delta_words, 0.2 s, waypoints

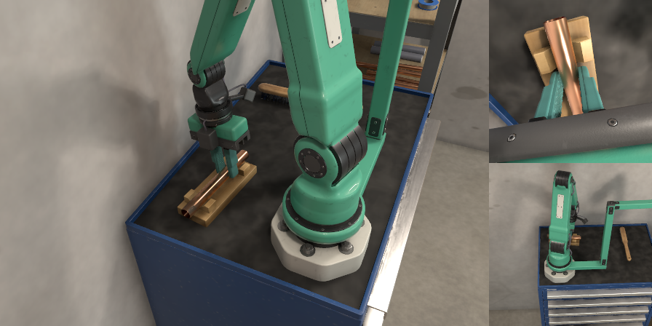R -56 628 691, 11 99 -10, 83 -15 -54, 21. Camera 667, -2 66 75, 100 3 0

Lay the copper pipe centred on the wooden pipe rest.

R right 1 down 1 away 1 open 17
